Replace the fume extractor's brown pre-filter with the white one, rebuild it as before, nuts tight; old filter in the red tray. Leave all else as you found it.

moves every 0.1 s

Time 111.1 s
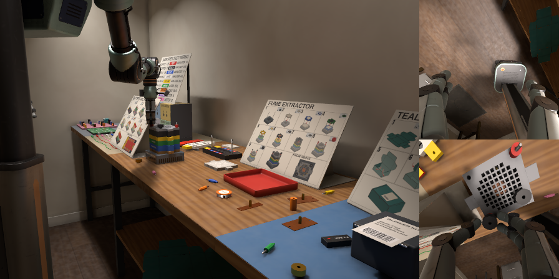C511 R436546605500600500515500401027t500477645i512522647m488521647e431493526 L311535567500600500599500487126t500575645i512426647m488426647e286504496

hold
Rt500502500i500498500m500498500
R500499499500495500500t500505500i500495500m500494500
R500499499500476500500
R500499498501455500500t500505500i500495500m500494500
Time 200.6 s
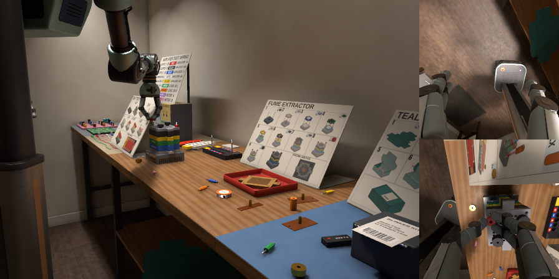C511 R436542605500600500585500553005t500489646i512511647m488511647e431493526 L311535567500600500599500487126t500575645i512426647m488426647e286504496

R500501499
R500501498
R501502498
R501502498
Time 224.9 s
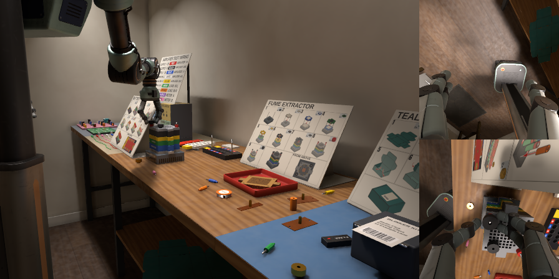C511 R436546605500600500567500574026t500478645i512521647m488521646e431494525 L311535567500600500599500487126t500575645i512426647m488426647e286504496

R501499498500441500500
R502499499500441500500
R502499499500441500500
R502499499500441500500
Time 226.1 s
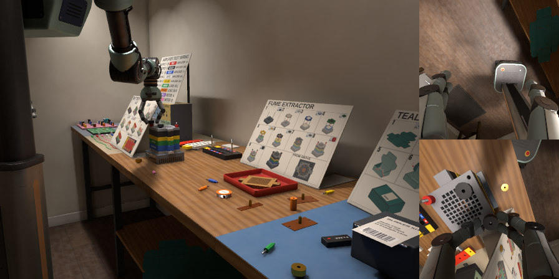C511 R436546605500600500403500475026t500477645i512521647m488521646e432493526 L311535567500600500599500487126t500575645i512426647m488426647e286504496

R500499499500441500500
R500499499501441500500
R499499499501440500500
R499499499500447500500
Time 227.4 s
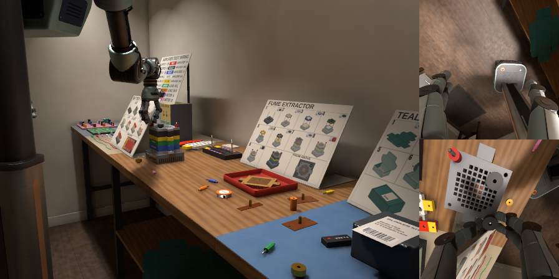C511 R436546605500600500433500426019t500481646i512518647m488518647e432493526 L311535567500600500599500487126t500575645i512426647m488426647e286504496

R501499498500558500500t500505499i500495499m500497499
R501499498500559500500t500508496i500492497m500493497
R501500498500560500500
R501499498500561500500t500509497i500491497m500493498
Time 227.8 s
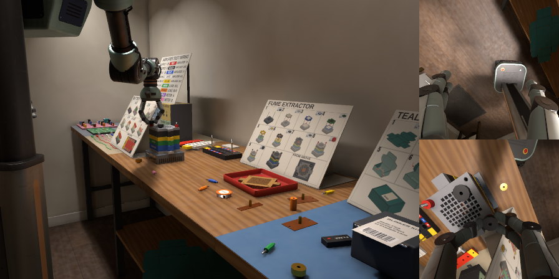C511 R436546605500600500400500501017t500482645i512517646m488517646e432493526 L311535567500600500599500487126t500575645i512426647m488426647e286504496

R501499498501559500500
R501499498501561500500i500492498
R501499498500559500500
R500499499500560500500
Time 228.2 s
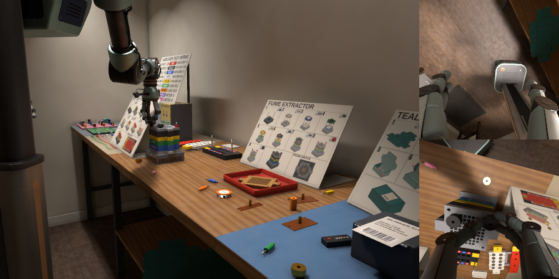C511 R436546605500600500435500576017t500483645i512517647m488517646e431494525 L311535567500600500599500487126t500575645i512426647m488426647e286504496

R500499499500560500500m500493498
R500499499500560500500t500511496i500490497m500492497
R500499499500559500500t500512495m500491497
R500499499500560500500m500492497
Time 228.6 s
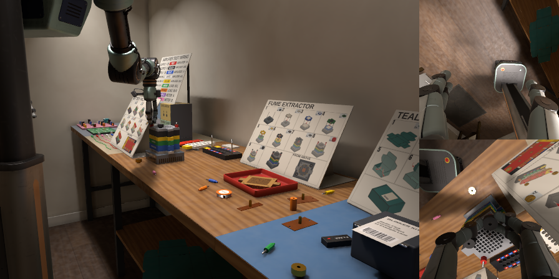C511 R436546605500600500515500599017t500483645i512516647m488516646e431493525 L311535567500600500599500487126t500575645i512426647m488426647e286504496

R500499499500561500500t500509496i500492497m500494498
R500499499500561501500t500509497
R500499499500560500500
R500499499500559500500
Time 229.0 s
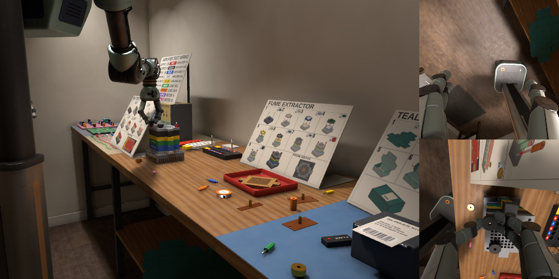C511 R436546605500600500585500553017t500482645i512516647m488516646e431493525 L311535567500600500599500487126t500575645i512426647m488426647e286504496

R500499499500560500500
R500499499501559500500
R501499499500560500500
R501499499500559500500
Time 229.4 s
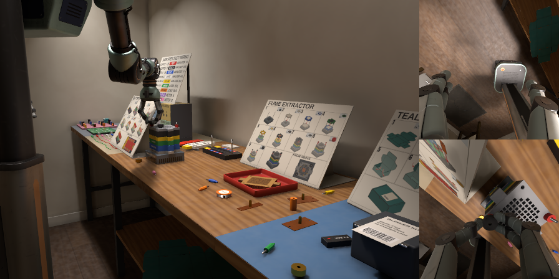C511 R436546605500600500595500470017t500482645i512516647m488516646e431493525 L311535567500600500599500487126t500575645i512426647m488426647e286504496

R501499499500560500500
R501500499500559500500t500508497i500494498m500495498
R501500499500559500500t500503499i500497499m500498499
R501499499500559500500t500499500i500501500m500501500
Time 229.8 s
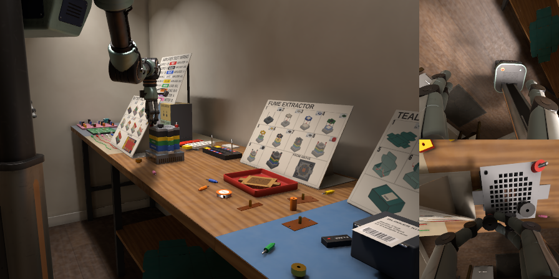C511 R436546605500600500541500409018t500482645i512517647m488517646e431493526 L311535567500600500599500487126t500575645i512426647m488426647e286504496

R501499499500525500500t500498500i500502500m500502500
R500499499500481500500t500497500i500503500m500503500
R499499499500450500500t500497500i500503500m500503500
R499499498500441500500
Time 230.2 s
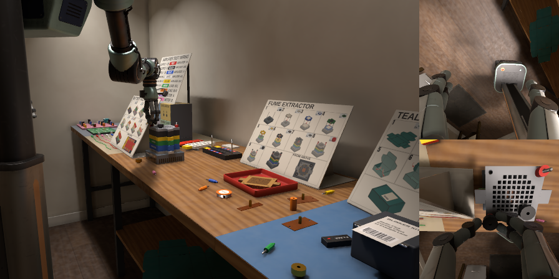C511 R436546605500600500566500424024t500478646i512520647m488520646e431493526 L311535567500600500599500487126t500575645i512426647m488426647e286504496

R500499498500440500500
R500499498500440500500i500501500
R500499498501441500500m500501500
R501499497500440500500
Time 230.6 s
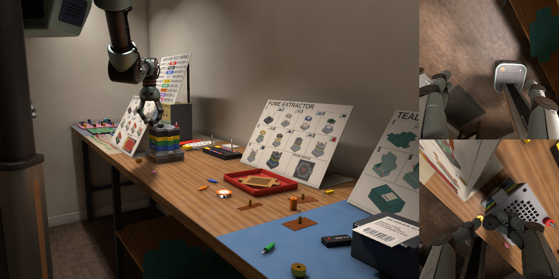C511 R435546605500600500600500499026t500477646i512521647m488521646e431493525 L311535567500600500599500487126t500575645i512426647m488426647e286504496

R501499497500440500500
R501499498500439500500
R501499498500441500500
R501499499500440500500
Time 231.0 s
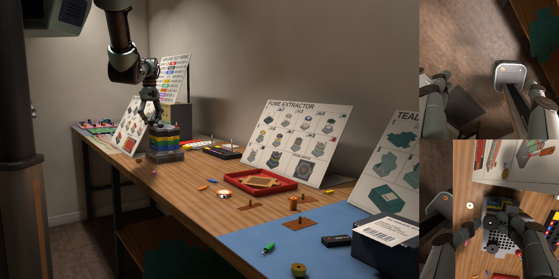C511 R436546605500600500565500576026t500477646i512521647m488521646e431494525 L311535567500600500599500487126t500575645i512426647m488426647e286504496

R502499499500441500500
R502499499500441500500
R502499498500441500500
R501499499500441500500
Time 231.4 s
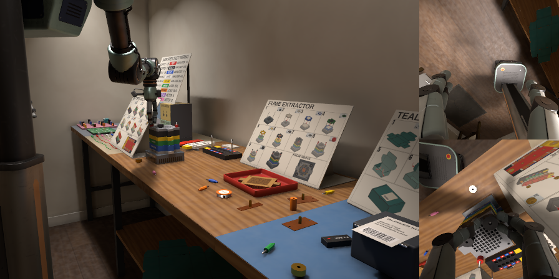C511 R436546605500600500486500599026t500477646i512521647m488521646e431494525 L311535567500600500599500487126t500575645i512426647m488426647e286504496

R501499499500440500500
R501499500500440500500
R502499499500441500500
R501499500500440500500
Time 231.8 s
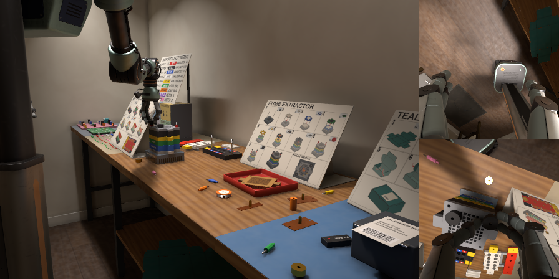C511 R437546605500600500416500555026t500477646i512521647m488521646e432494525 L311535567500600500599500487126t500575645i512426647m488426647e286504496

R501499500500441500500
R500499500500440500500
R501499500500440500500
R500499500500440500500
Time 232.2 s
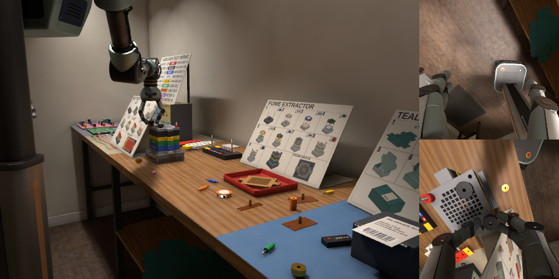C511 R437546605500600500404500472026t500477646i512521647m488521646e432493526 L311535567500600500599500487126t500575645i512426647m488426647e286504496

R500499499500441500500
R499499499500440500500t500505500i500494500m500496500
R500499499501440500500
R500499499501461500500t500505500m500496500
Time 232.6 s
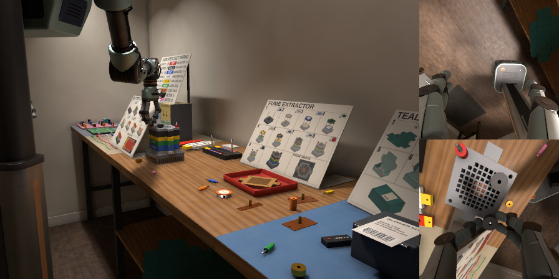C511 R436546606500600500456500410020t500481646i512518647m488518646e432493526 L311535567500600500599500487126t500575645i512426647m488426647e286504496

R501499499500506500500t500505500i500499499m500496500
R501499499500543500500t500503499i500497499m500499500
R501499498500558500500t500507497i500493497m500495498
R501499498500561500500t500511495i500489496m500491497
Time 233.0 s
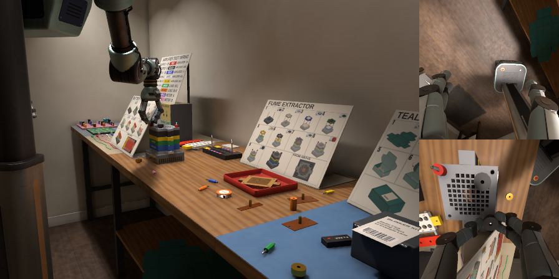C511 R436546605500600500414500449018t500483646i512517647m488518646e432493526 L311535567500600500599500487126t500575645i512426647m488426647e286504496

R501499498500560500500t500513495i500488496m500490496
R501499498500559500500
R500499498500559500500
R500499498500559500500
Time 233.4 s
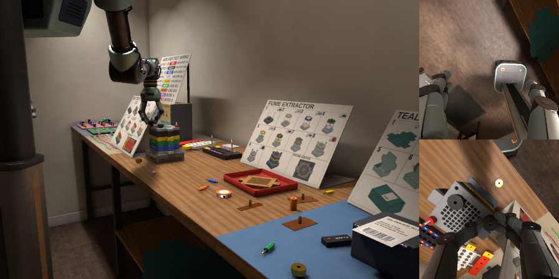C511 R436547605500600500405500531016t500483645i512517647m488517646e432493525 L311535567500600500599500487126t500575645i512426647m488426647e286504496

R500499498500561500500t500512495
R500499499501560500500
R500499499501559500500
R500499499500560500500
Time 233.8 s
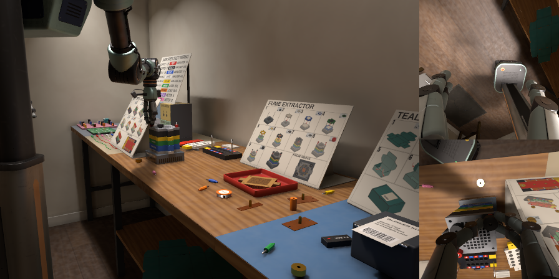C511 R436547605500600500462500592016t500483645i512517647m488517646e431494525 L311535567500600500599500487126t500575645i512426647m488426647e286504496

R500499499500559501500
R500499499500559500500
R500499499500561500500
R500499499500559500500
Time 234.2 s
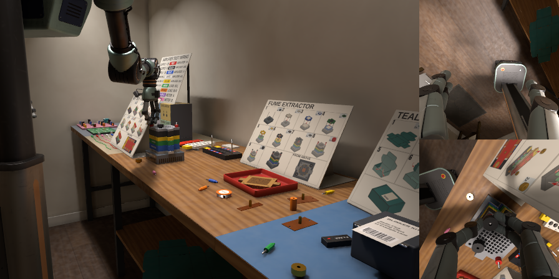C511 R436547605500600500535500594016t500483645i512516646m488517646e431493525 L311535567500600500599500487126t500575645i512426647m488426647e286504496

R501499499500559500500
R501499499500559500500
R501499499500559500500
R501499499500559500500
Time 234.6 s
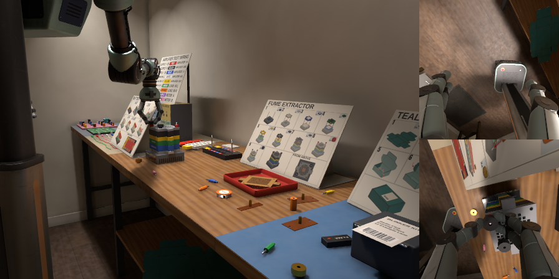C511 R435547605500600500597500526016t500483645i512516646m488517646e431493525 L311535567500600500599500487126t500575645i512426647m488426647e286504496

R501499499500560500500
R501499499500560500500
R501499499500560500500
R501499499500560500500
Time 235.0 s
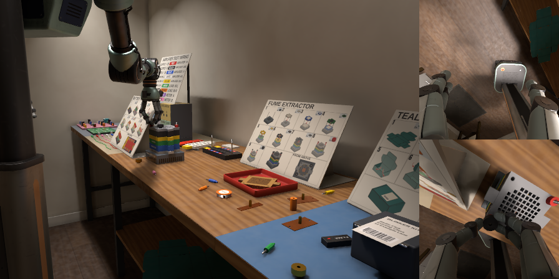C511 R436547605500600500583500444016t500483645i512516646m488517646e431493526 L311535567500600500599500487126t500575645i512426647m488426647e286504496

R501499499500560500500t500508497i500494498m500494498
R501499499500559500500t500502500i500498500m500499500
R501499499500554500500t500499500i500501500m500501500
R501499499500534500500t500498500i500502500m500502500
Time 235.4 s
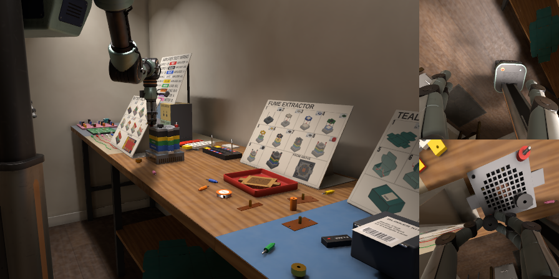C511 R436547606500600500518500402020t500481646i512518647m488518646e431493526 L311535567500600500599500487126t500575645i512426647m488426647e286504496

Rt500497500i500504500m500503500
R500499499500502500500
hold
hold
R500498499t500499500
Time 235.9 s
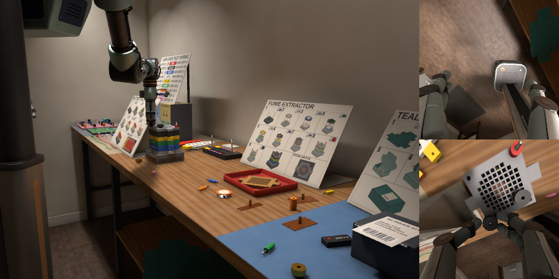C511 R436547606500600500514500401025t500478646i512521647m488521646e431493526 L311535567500600500599500487126t500575645i512426647m488426647e286504496

R500497499500497500500
R500497498500478500500
R500498498500456500500
R500499498500444500500
